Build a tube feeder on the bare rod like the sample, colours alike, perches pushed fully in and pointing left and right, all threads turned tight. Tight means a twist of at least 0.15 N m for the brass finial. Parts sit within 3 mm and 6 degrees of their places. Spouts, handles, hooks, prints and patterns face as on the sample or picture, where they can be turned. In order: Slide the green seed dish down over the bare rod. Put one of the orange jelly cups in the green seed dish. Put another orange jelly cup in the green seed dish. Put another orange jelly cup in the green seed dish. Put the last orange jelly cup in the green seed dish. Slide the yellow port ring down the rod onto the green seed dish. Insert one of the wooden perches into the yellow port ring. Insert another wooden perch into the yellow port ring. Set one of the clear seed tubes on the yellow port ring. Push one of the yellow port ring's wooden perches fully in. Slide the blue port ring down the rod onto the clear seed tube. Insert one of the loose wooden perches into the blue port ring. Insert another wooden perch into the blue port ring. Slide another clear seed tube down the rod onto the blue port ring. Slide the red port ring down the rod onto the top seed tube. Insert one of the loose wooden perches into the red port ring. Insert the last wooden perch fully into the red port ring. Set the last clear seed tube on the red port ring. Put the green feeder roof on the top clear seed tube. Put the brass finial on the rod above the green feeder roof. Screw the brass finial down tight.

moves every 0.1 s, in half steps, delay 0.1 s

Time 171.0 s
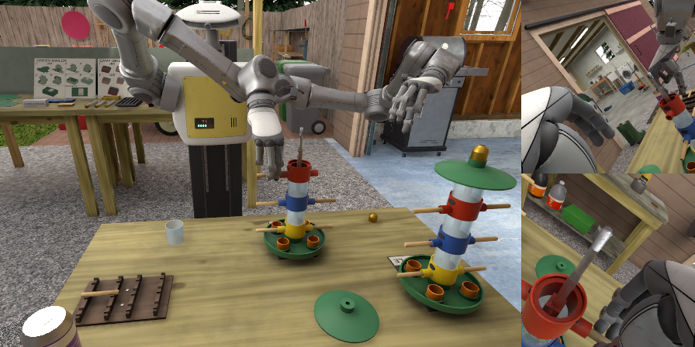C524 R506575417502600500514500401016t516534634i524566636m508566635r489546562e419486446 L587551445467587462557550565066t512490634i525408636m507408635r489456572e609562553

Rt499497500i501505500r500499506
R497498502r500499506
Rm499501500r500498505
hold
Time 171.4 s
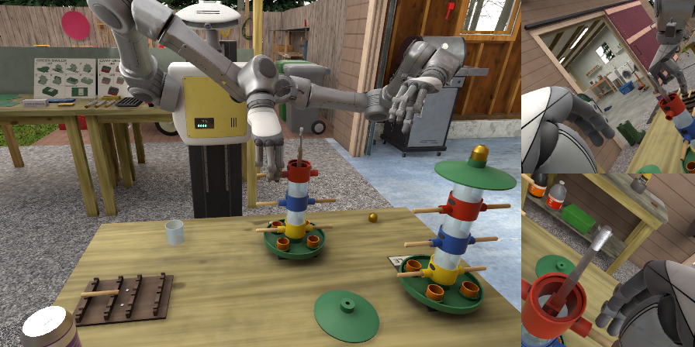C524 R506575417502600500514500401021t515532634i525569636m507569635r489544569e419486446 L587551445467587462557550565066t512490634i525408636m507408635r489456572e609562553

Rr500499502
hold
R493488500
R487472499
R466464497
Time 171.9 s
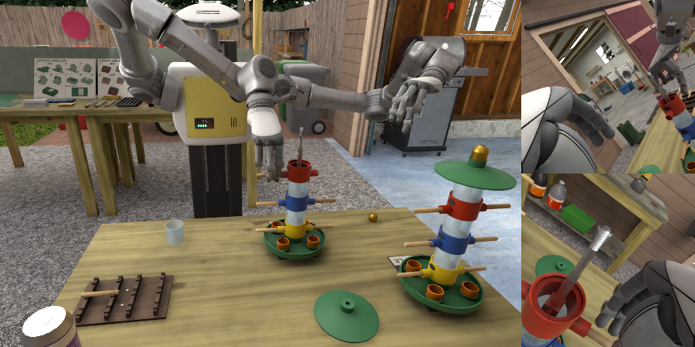C524 R505574417502600500514500401021t515532634i525569636m507569635r489543571e418484447 L587551445467587463557550565066t512490634i525408636m507408635r489456572e609562553

R436466489
R415484477e424490497
R411514465e428508487
R414536455e433526478
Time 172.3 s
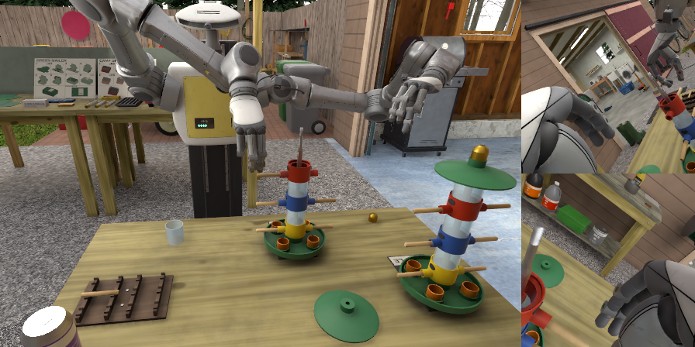C524 R491569413502600500514500401021t515532634i525569636m507569635r489543571e402482446 L587551445467587462557550565066t512490634i525408636m507408635r489456572e609562553

R417546451e437534476
R417548451e436538479
R418548453e437540481
R418548453e440542484
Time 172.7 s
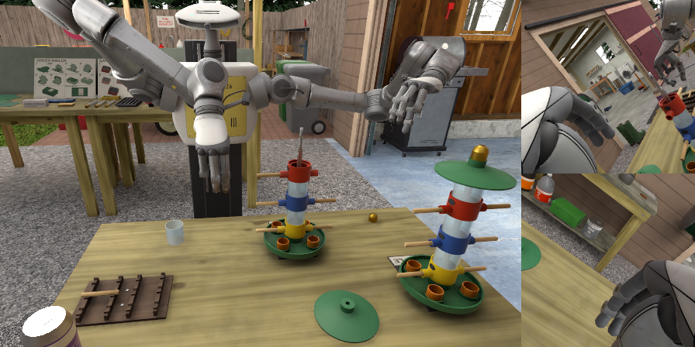C524 R473579403502600500514500401021t515532634i525569636m507569635r489543571e387490442 L587552445467587462557550565066t512490634i525408636m507408635r489456572e609562553

R417548451e439542487
R417548451498500501500e441542490
R417548451e444542493
R418548453
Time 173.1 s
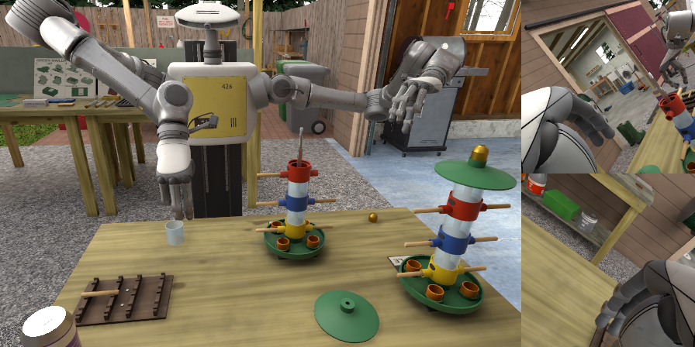C524 R456590392501600500514500401021t515532634i525569636m507569635r489543571e373499440 L587551445467587462557550565066t512490634i525408636m507408635r489456572e609563553

R417548451
R417546451
R417548451500500500500e460536502
R418548453e462536502
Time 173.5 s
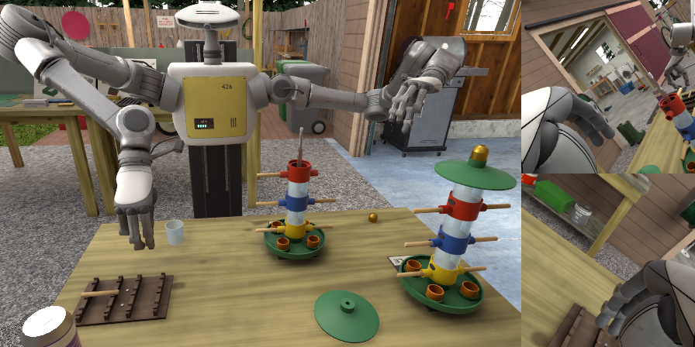C524 R438601381501600500514500401021t515532634i525569636m507569635r489543571e361507441 L587551445467587462557550565066t512490634i525408636m507408635r489456572e609563553

R418546453498500501500e454554501
R426542457e460552502
R440532467e474536501
R465518481
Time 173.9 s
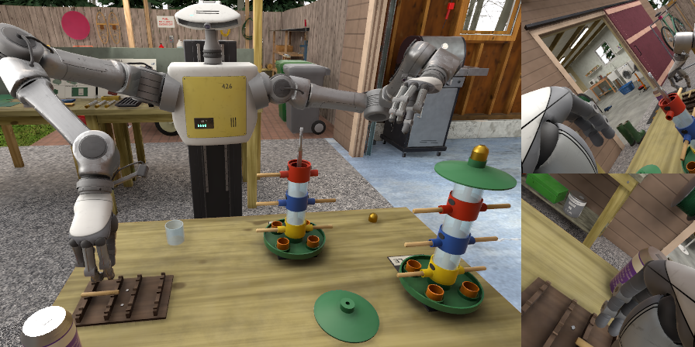C524 R421611371500600500515500401021t515532634i525569636m507569635r489543571e353516442 L587551445467587462557550565066t512490634i525408636m507408635r489456572e609563553

R485504493
hold
hold
hold
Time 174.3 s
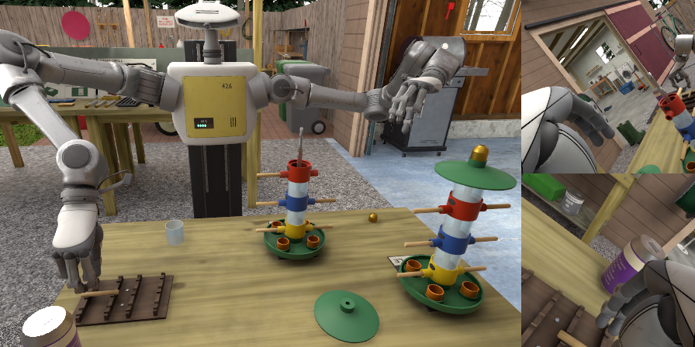C524 R418613369500600500515500401021t515532634i525569636m507569635r489543571e352517442 L587551445467587463557550565066t512490634i525408636m507408635r489456572e609562553

hold
hold
R501500502
hold
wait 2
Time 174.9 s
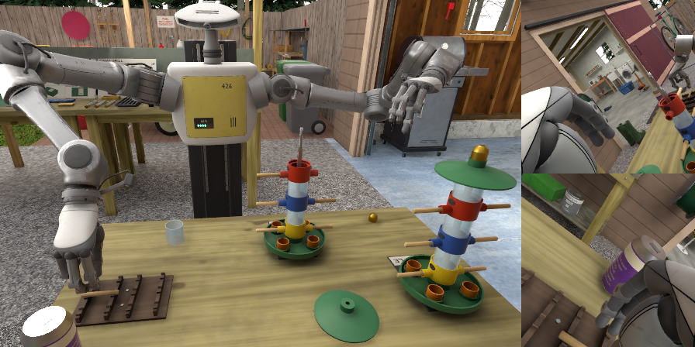C524 R419613369500600500515500401021t515532634i525569636m507569635r489543571e352517442 L587551445467587463557550565066t512490634i525408636m507408635r489456572e609562553

R503516505
R508534504
R507540503
R501532502t500502500i500497500m500499501
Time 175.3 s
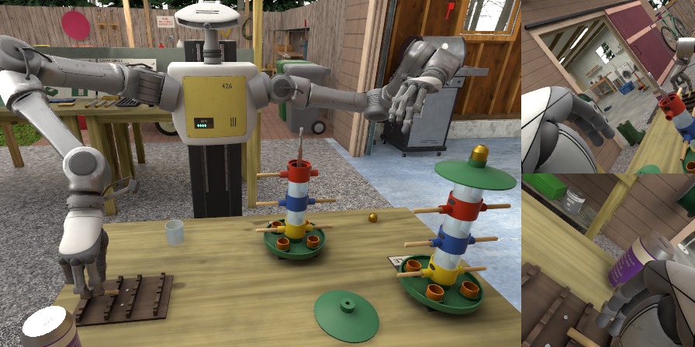C524 R420619370500600500514500401021t515532634i525569636m507569635r489543571e353522440 L587551445467587463557550565066t512490634i525408636m507408635r489456572e609562553

R500520503t501505500i500493499m500496500
R497510502t501505500m500495500
R497504502t501505500i500494500m500495500
Rt501504500i500496500m500495500
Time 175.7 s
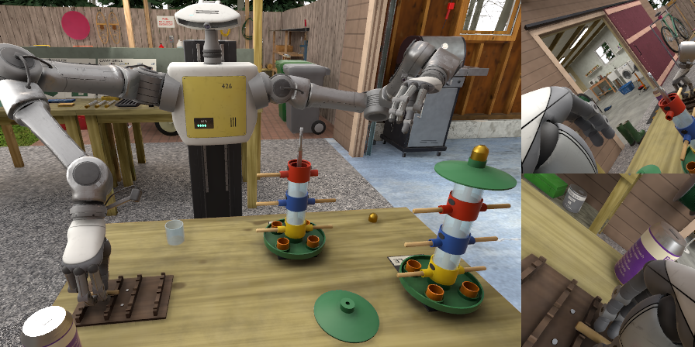C524 R420622370500600500515500401010t516537634i525562635m507565635r489543571e353524439 L587551445467587462557550565066t512490634i525408636m507408635r489456572e609562553

Rt501504500i500495500m500495500
Rt500499500i500499500m500495500
Rt500501500i500499500m500499500
R498500501t501510497i499496498m500497498r500500499
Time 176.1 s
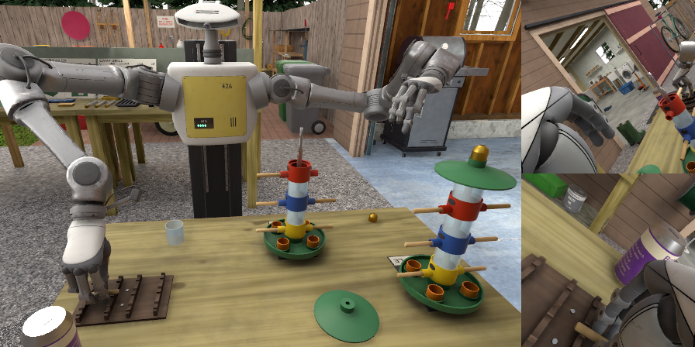C524 R420622370500600500515500401006t516537635i526560636m507560636r489543571e353524439 L587551445467587462557550565066t512490634i525408636m507408635r489456572e609562553

Rt502518494i498492497m500495497r500500497
Rt502522492i498490496m499492495
R500488503t502520492m499491495r500500497
R500468503t502520493i498489496r500500497
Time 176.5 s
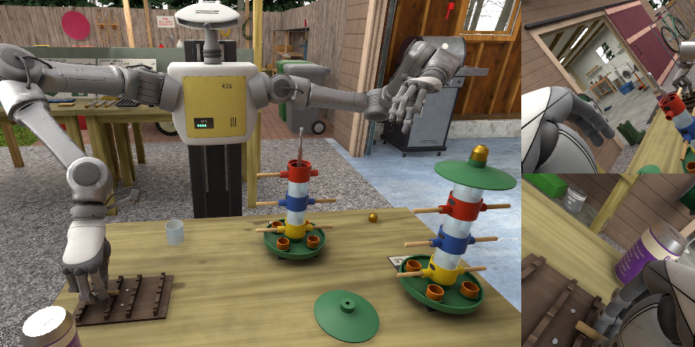C524 R420621370500600500515500401003t517540634i526560635m506560635r489543568e353524439 L587551445467587463557550565066t512490634i525408636m507408635r489456572e609562553

R516452516t502520493m500492496r500500497e511464505
R542448539t502519493r500500497e520460501
R562448557t502520493r500501497e528462498
R571450565t502520493r500501497
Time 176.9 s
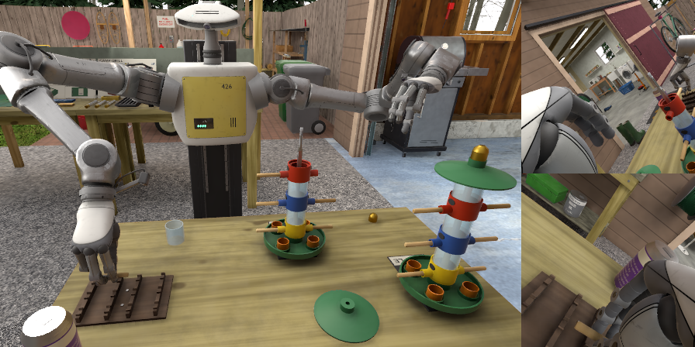C524 R430610379500600499514499401003t517540634i526559636m507560635r489544563e355516440 L587551445467587463557550565066t512490634i525408636m507408635r489456572e609562553

R573452566t502520493r500501497
R573452566t502520492r500501498
R573452566t502520492r500501499e550462491
R572452567t502520492r500502499e557458494
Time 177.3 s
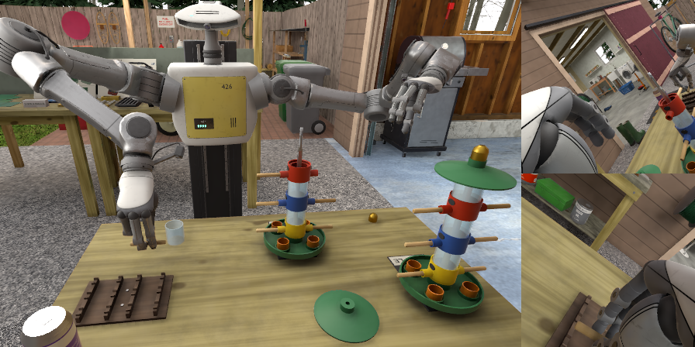C524 R445600391500600499514499401003t517540634i526559636m507560635r489545561e364509439 L587551445467587463557550565066t512490634i525408636m507408635r489456572e609562553

R572452567t502519493e560460495
R572452567t502519493e562462498
R572452564t502519493e566460500
R571452565t502519493e568460503
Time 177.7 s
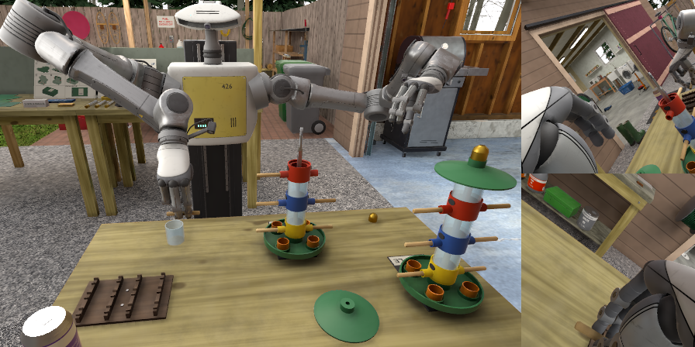C524 R461590405500600499514499401003t517540634i526559636m507560635r489547560e377500439 L587551445467587463557550565066t512490634i525408636m507408635r489456572e609563553

R572450567t502519493e573458507
R572452567t502519493e576458510
R573452566t502519493e576460515
R573452566t502519493e577460519
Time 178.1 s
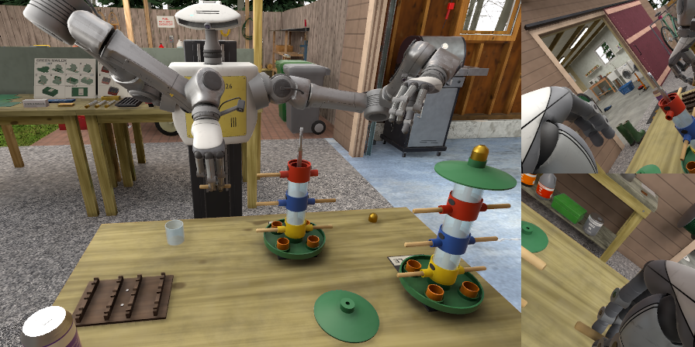C524 R478580419500600499514499401003t517540634i526559636m507560635r489547560e392490441 L587551445467587463557550565066t512490634i525408636m507408635r489456572e609562553

R571452565t502519493e576462525
R571450565t502519493e576464527
R572452567t502519493e576466532
R572452567t502519493e576468535
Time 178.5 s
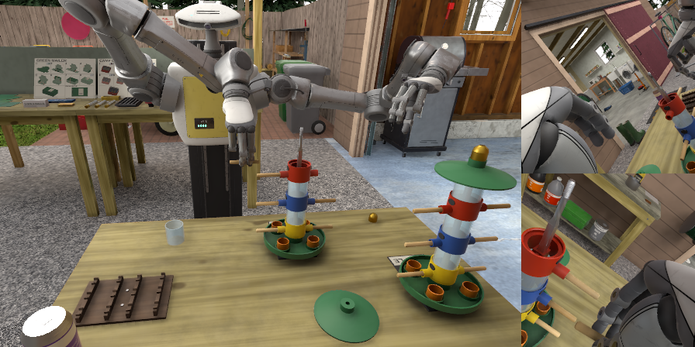C524 R494570433500600499514499401003t517540634i526559636m507560635r489547560e409481447 L587551445467587463557550565066t512490634i525408636m507408635r489456572e609562553

R575456562t502519493e577476536
R581462553502500499500t502519493e580486534
R588474541t502519493e585498530
R594486529t502519493e590510527
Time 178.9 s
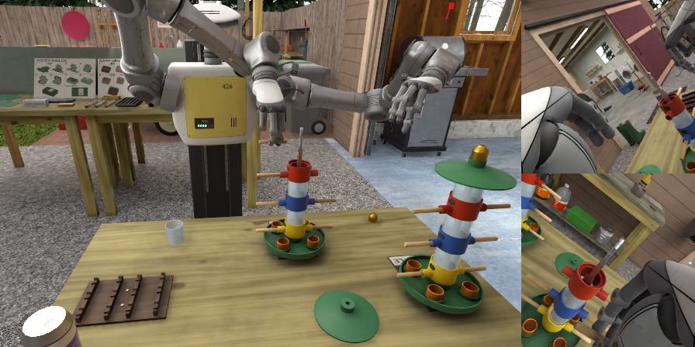C524 R512562444500600500514500401003t517540634i526559636m507560635r489547560e426477455 L587551445467587463557550565066t512490634i525408636m507408635r489456572e609562553

R599496516t502519493
R602502502t502519493m499492497
R599508484t502519493
R596512469t502519492e581566504
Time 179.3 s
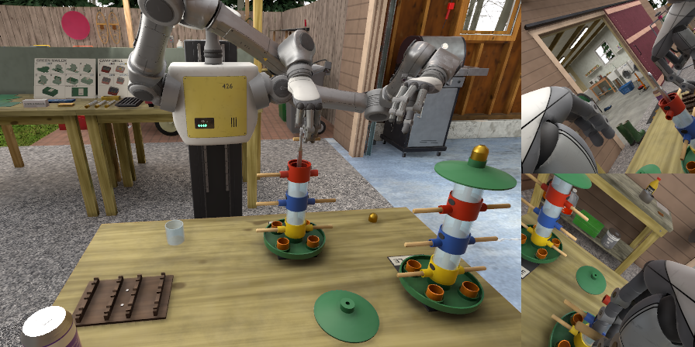C524 R535562445499600501514501401003t517540634i526559636m507561635r489547560e445484459 L587551445467587463557550565066t512490634i525408636m507408635r489456572e609562553

R579518456t502519493m499491496e563586482
R552526446t502519493e541590468
R522532438t502519493e520570469
R498536435t502519493m500492496
